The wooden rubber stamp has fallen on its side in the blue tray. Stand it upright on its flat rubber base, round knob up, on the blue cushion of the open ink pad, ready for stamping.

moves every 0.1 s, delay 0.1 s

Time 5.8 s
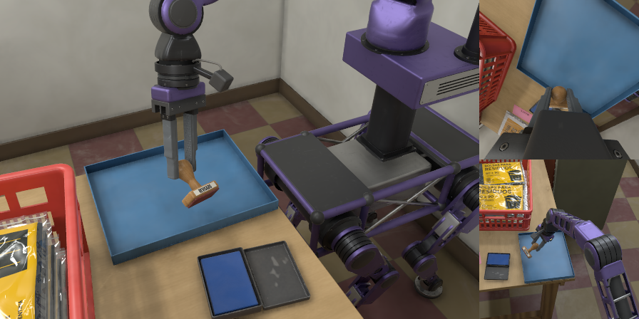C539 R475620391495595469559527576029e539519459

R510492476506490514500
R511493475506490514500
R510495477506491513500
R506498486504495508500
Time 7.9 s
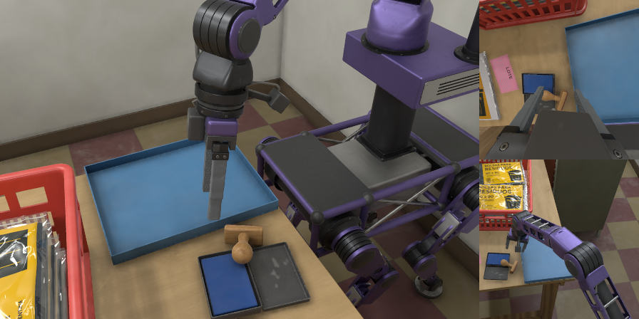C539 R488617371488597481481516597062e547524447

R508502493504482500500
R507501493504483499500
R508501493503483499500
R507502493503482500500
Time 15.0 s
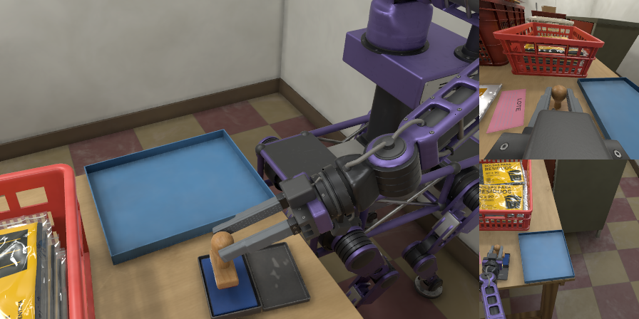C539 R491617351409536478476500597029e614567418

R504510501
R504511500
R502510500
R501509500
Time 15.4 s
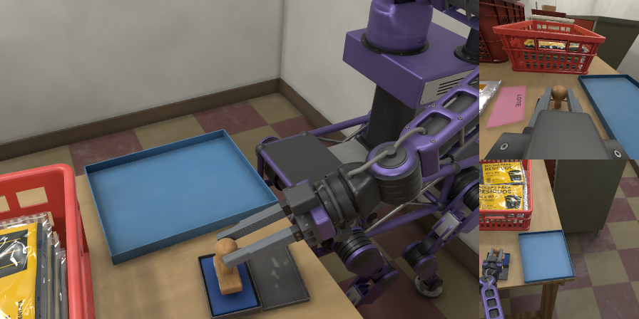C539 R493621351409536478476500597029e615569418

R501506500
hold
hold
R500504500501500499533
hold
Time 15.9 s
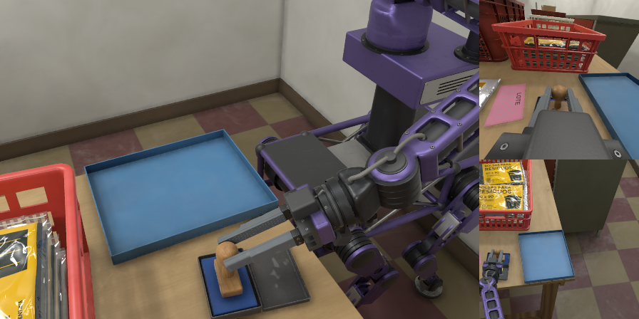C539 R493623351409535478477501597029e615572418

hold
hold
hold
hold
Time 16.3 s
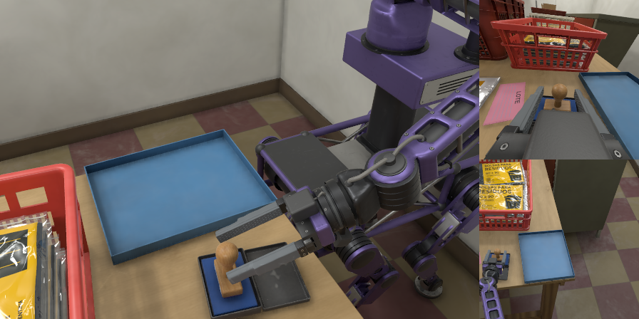C539 R493624351409536478477500597062e615571418

R506495501
R516488504
R524478506
R527469507
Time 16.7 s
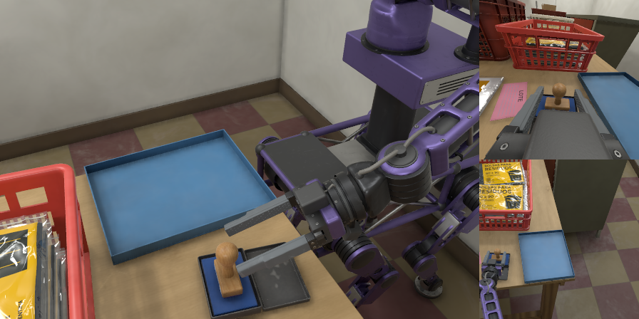C539 R498620352409536478476500597062e618569419

R525465506
R519466505
R511475503
R504488501
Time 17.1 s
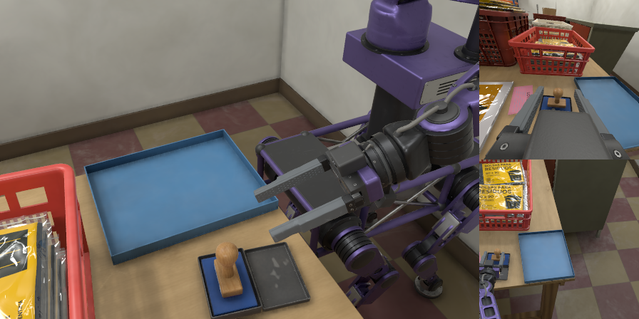C539 R507605355409536478476500597062e627557424

hold
hold
hold
hold
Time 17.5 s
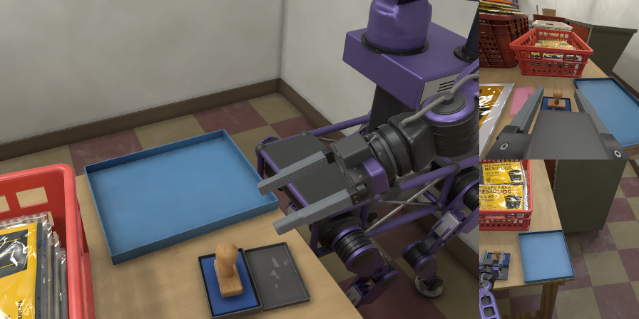C539 R508604355409536478477500597062e628555425

hold
hold
hold
hold
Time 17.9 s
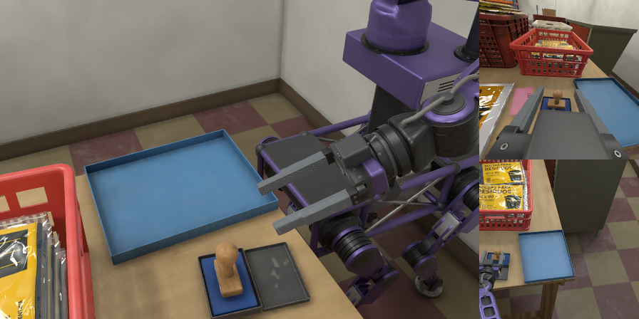C539 R508604355409536478477500597062e628555425

done
